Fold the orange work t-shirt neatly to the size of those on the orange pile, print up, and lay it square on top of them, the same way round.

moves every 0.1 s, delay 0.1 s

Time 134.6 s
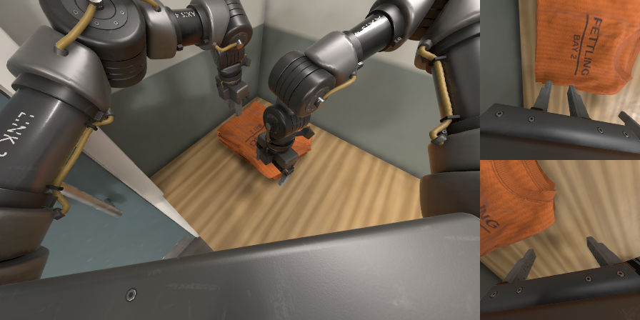C556 R523613319500600500553500415100e573513334 L496601375508599509565502424031e452523320 E492556

R502501515500518500500e507502500
R502502515500518500500e505499499
R502502514500518500500e505501500
R502503513500518500500e505504501
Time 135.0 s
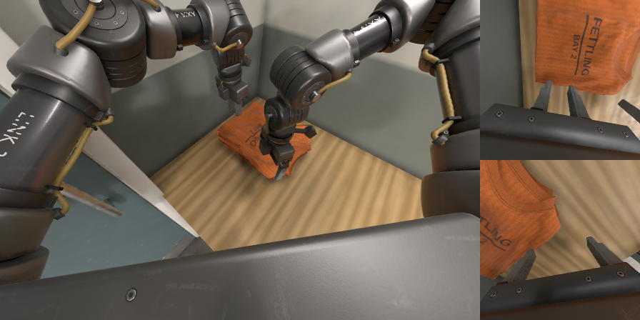C556 R524614325500600500530500405100e576514334 L495602375508599509565502424031e452523320 E492556

R502503512500518500500
R502504512500518500500
R502504511500518500500
R502504510500518500500
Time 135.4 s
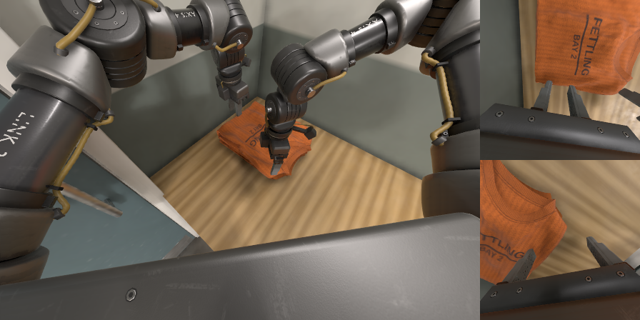C556 R525615330500600500504500400100e578515335 L495602375508599509565502424031e452523320 E492556

R501504509500518500500
R501504508500518500500
R501505507500518500500
R501505506500518500500
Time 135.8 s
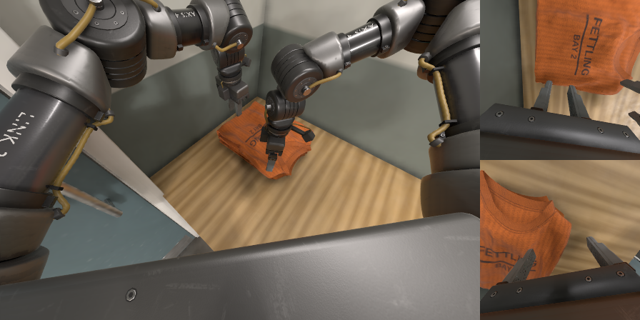C556 R526617334500600499478499403100e579518336 L495602375508599509565502424031e452523320 E492556

R501505505500518500500
R501505505501518500500e500503501
R501505504500518500500e500503501
R500506502500517500500e498503501
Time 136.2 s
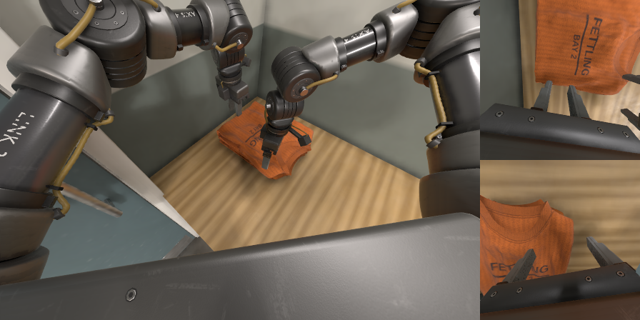C556 R526620337500600500453500412100e580520336 L495602375508599509565502424031e452523320 E492556

R499507501500513500500e499506502
R499508501500509500500
R500510501
R500513501
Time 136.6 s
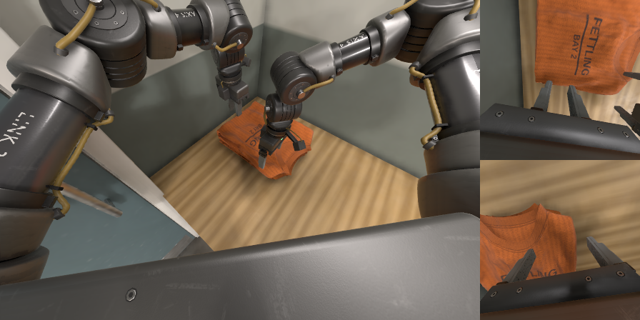C556 R526622338500600499436499423100e580523337 L496601375508599509565502424031e452523320 E492556

R500516500
R500517500
R500516500
R500514500
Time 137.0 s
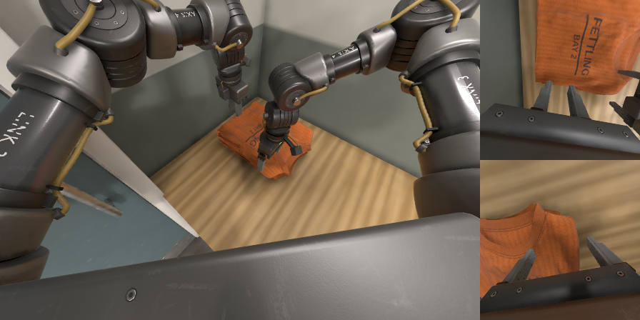C556 R526630338500600499435499424100e579529339 L496601375508599509565502424031e452523320 E492556

R500512500
R500510499
R500508500
R500506500
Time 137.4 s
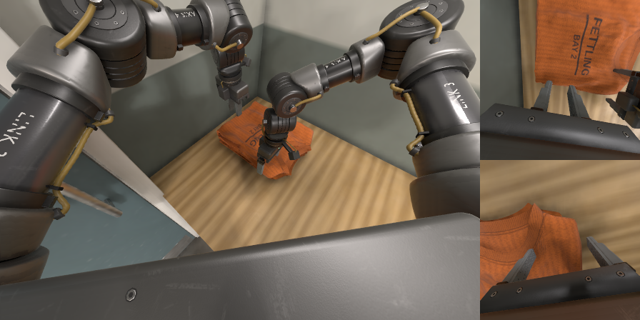C556 R526634338500600499436499423100e578532339 L495601375508599509565502424031e452523320 E492556

hold
hold
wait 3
R500501500
hold
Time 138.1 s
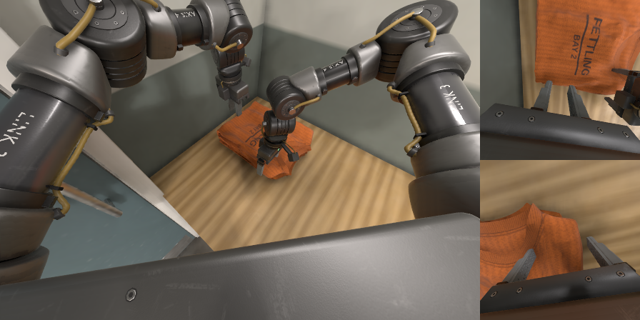C556 R526636338500600499436499423100e578533340 L496602375508599509565502424031e452523320 E492556

hold
R499501500
hold
R500501499
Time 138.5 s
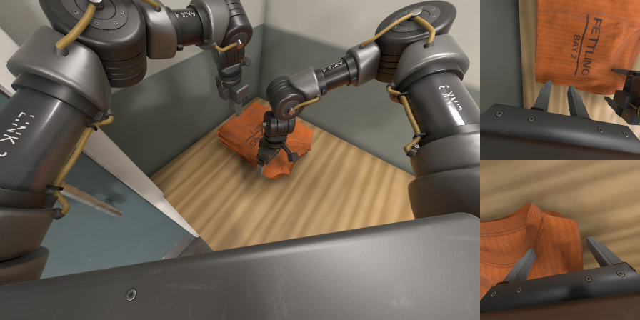C556 R526636338500600499436499424100e578534340 L495601375508599509565502424031e452523320 E492556

R500501499
R500501500
R500501500
hold
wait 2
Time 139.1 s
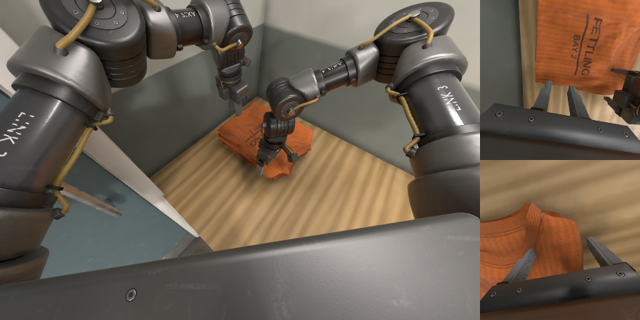C556 R526637338500600499436499423100e578534340 L496601375508599509565502424031e452523320 E492556

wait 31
R500500500
hold
R500501500
hold
hold
hold
hold
hold
hold
R500501500501500499492
R500502500503500498500
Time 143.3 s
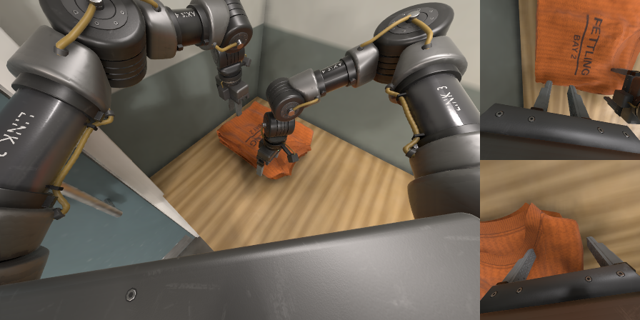C556 R526637338500600500436500424100e578534340 L496601375508599509565502424031e452523320 E492556

R501502500504500497500
R501502501505500496500
R501503501504500496500
R501502501
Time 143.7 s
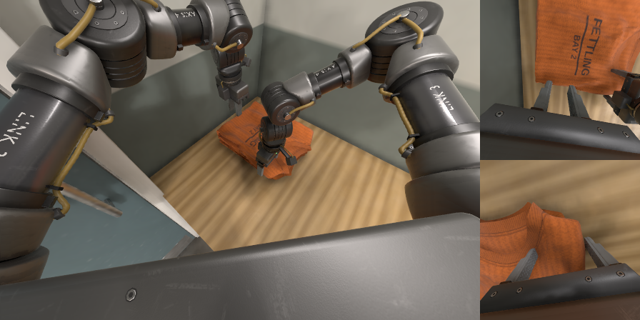C556 R527638338505600506436507424092e574534340 L495601375508599509565502424031e452523320 E492556

R502501502
R503501503
R503501503
R503501503
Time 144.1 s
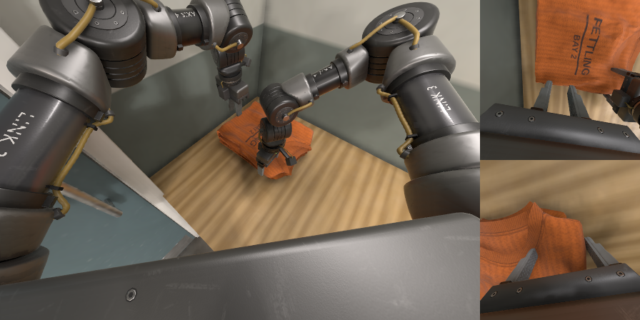C556 R528638339506600506436509424092e573534341 L495601375508599509565502424031e452523320 E492556

R503501504
R503501504
R504500504
R504500504
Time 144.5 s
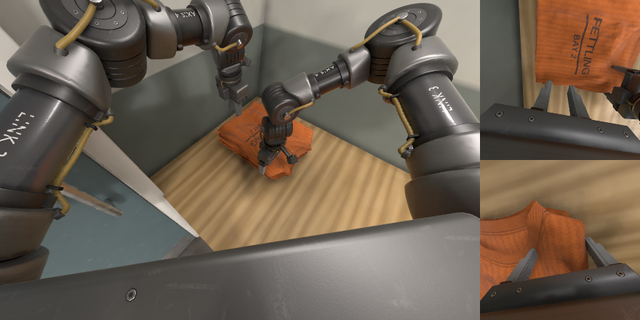C556 R529639341506600506436509424092e574535340 L496601375508599509565502424031e452523320 E492556

R504501504
R503501504
R503500504
R503500505
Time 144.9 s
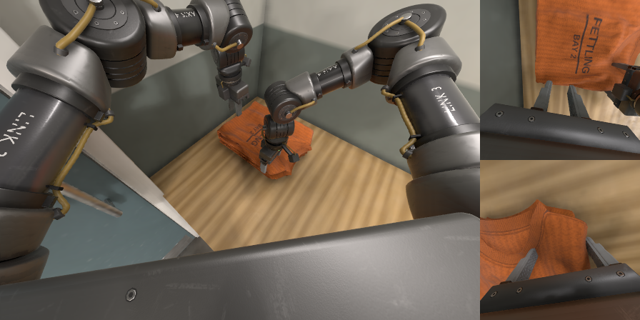C556 R530639342506600506436509424092e576535340 L495601375508599509565502424031e452523320 E492556

R504500505
R503501504
R503501503
R502501502
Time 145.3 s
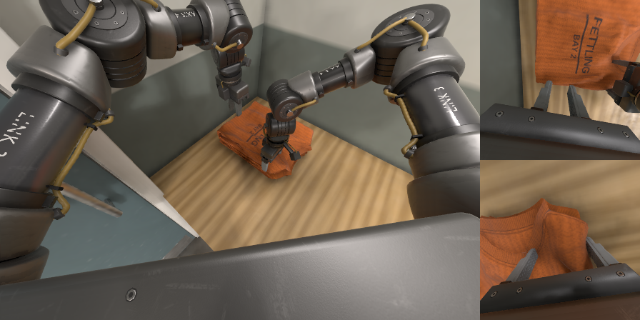C556 R532639344506600506436509424092e577535340 L495601375508599509565502424031e452523320 E492556

hold
R501500501
hold
hold
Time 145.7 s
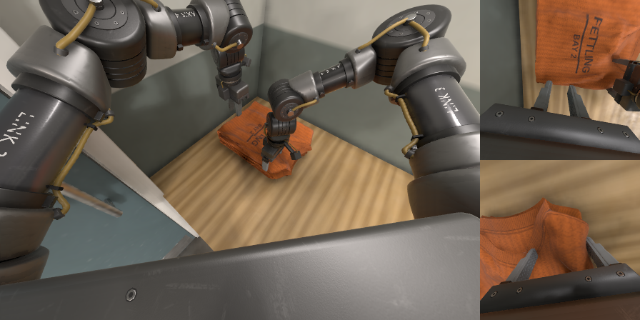C556 R532639345506600506436509424092e578535340 L496601375508599509565502424031e452523320 E492556

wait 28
R499500500500500500518
R499499499501501500500
R499499499
R499498499
R499495499
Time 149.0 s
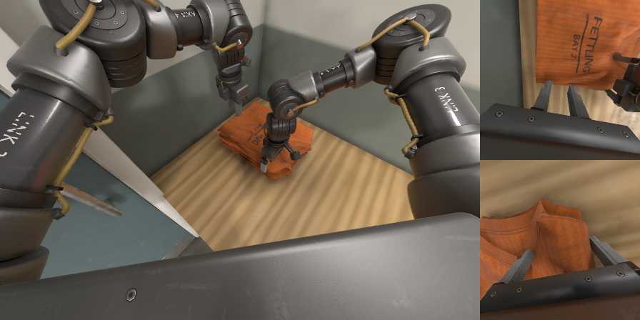C556 R532639345506600507435509424110e578535340 L496601375508599509565502424031e452523320 E492556

R499491499499500501500
R500486499
R500482499499500501500
R500480498498500501500
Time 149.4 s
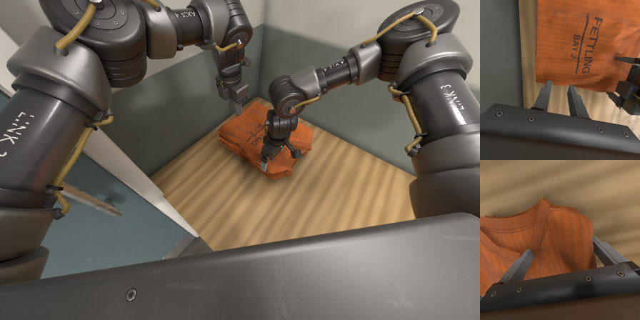C556 R532635344505600506435508424110e579532339 L496602375508599509565502424031e452523320 E492556

R500479497498500501500
R501479497499500501500
R502478497499500501500
R502479497498500501500
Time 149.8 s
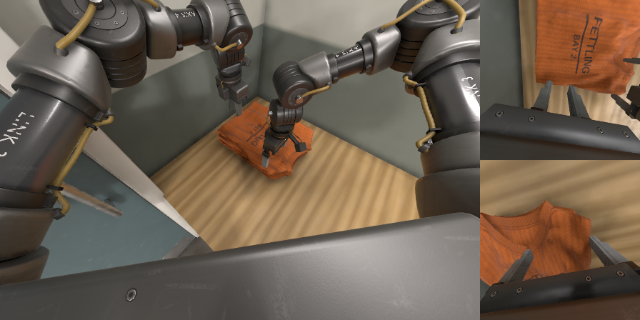C556 R532627343503600505435506424110e582526337 L496602375508599509565502424031e452523320 E492556

R503479496498500501500
R505479496
R505479495499500501500e511483492
R505480495499500501500e511485492
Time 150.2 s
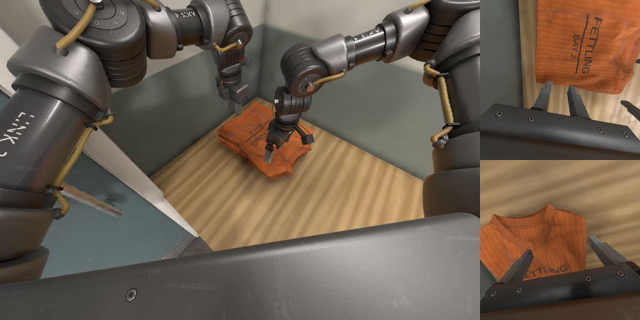C556 R533618342502600503435503424110e586520335 L496602375508599509565502424031e452523320 E492556

R506482495498500501500e511487492
R505486496
R504490497
hold
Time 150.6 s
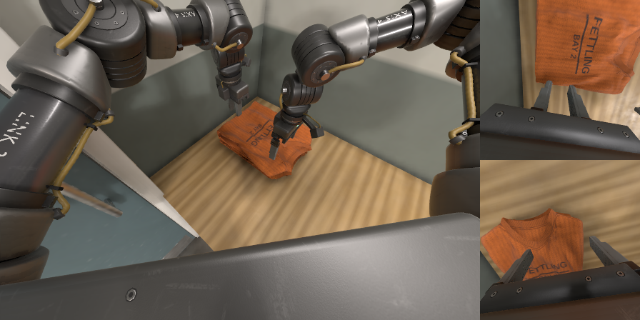C556 R536610340500600501435501424110e590515332 L495601375508599509565502424031e452523320 E492556

hold
hold
L501497499500500499540
L503494497499500499540
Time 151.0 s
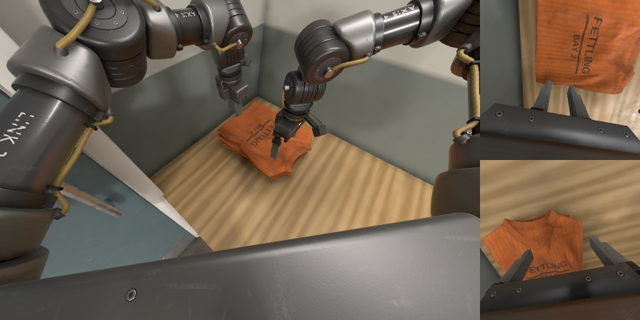C556 R536609340500600501435501424110e591514331 L496601375508599509565502424031e452523320 E492556

L505491495498499498540
L507490494498499498540
L507489495498500498540
L506489495498500498532
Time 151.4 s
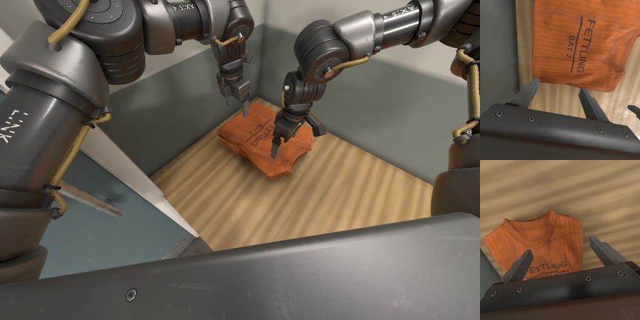C556 R536609340501600501435501424110e591514331 L498597373511599507566498425092e452521319 E492556

L505490496499500498500
L504492496499500498500
hold
hold
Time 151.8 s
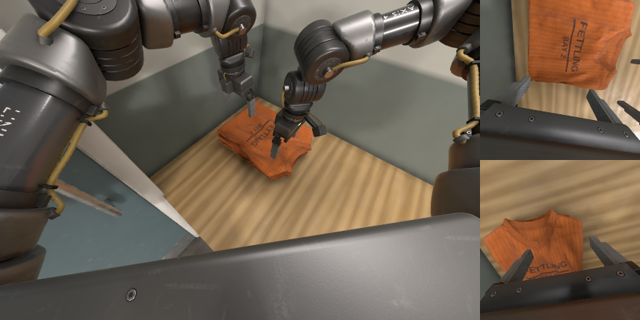C556 R536609340501600501435501424110e591514331 L500594371513599505566495425110e452520319 E492556

L500500500
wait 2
B497500500
B487500500
R500499499 B473500500
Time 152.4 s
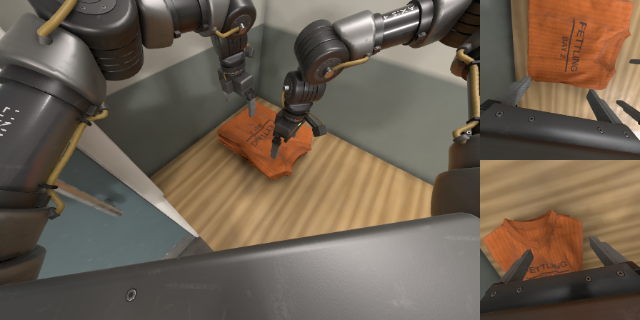C556 R536609339501600500435501424110e591514331 L500594371513599505566495425110e452519318 E492556

B460500500
B450500500
B443500500
B440500500
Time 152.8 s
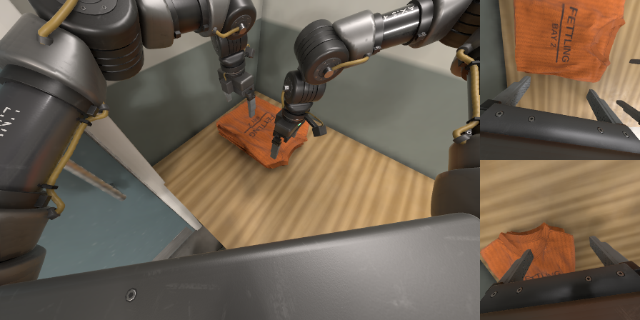C556 R536609339501600500435500424110e591514330 L500594371513599505566495425110e452519317 E492556

B440500501
B444500501
B451500500
B461500500
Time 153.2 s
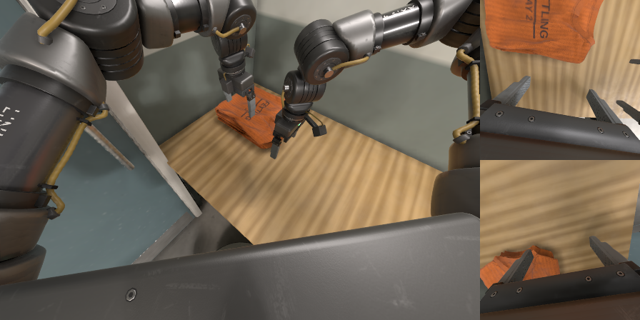C556 R536609340500600501435501424110e591514331 L500594371513599505566495425110e452519319 E492556

B472500500
B486500500
hold
hold
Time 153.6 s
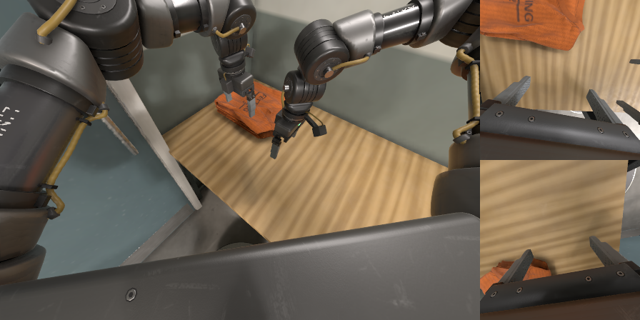C556 R536609340500600501435501424110e591514332 L500593372513599506566496425110e452519320 E492556

hold
hold
hold
hold
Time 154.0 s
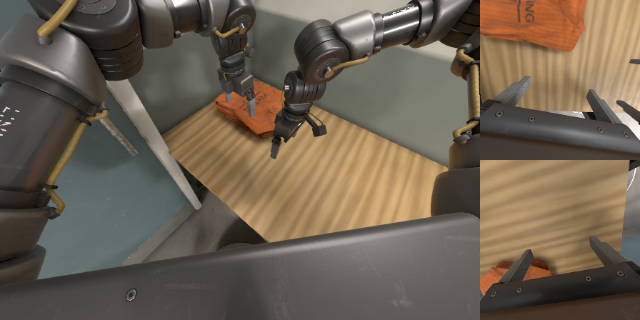C556 R536609339501600500435501424110e591514331 L500594371513599505566495425110e452519318 E492556

hold
hold
L500500500
hold
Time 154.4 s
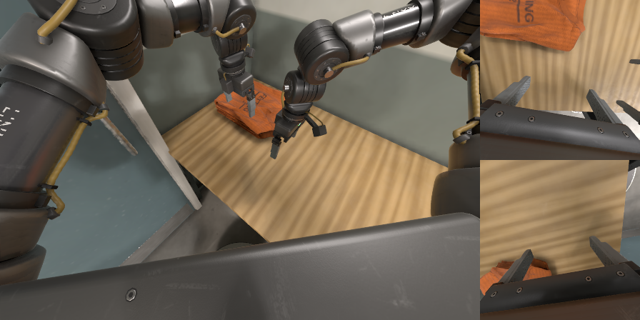C556 R536609339501600500435501424110e591514331 L500594371513599505566495425110e452519318 E492556

hold
hold
hold
hold
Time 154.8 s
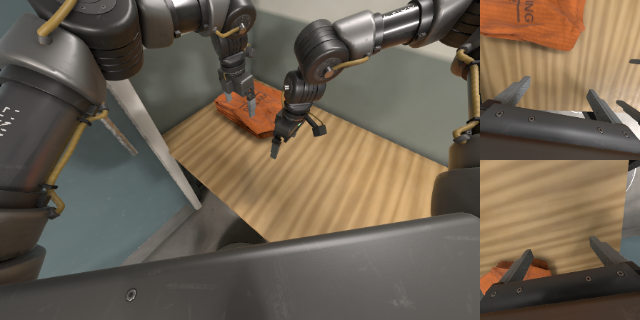C556 R536609340501600501435501424110e591514331 L500594371513599505566495425110e452519319 E492556

hold
hold
hold
hold
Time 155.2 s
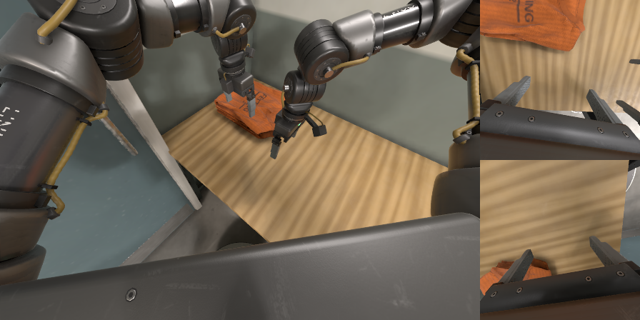C556 R536609340501600501435501424110e591514331 L500594371513599505566495425110e452519319 E492556

hold
hold
hold
hold
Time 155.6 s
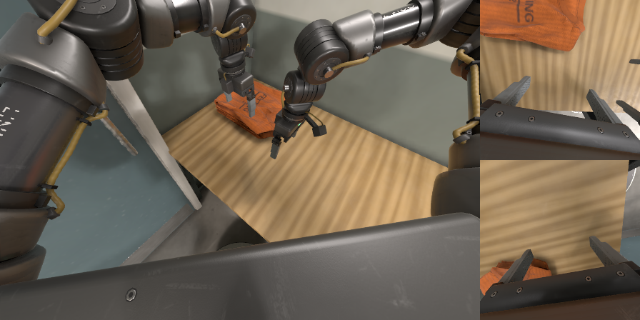C556 R536609340501600501435501424110e591514331 L500594371513599505566495425110e452519318 E492556

done
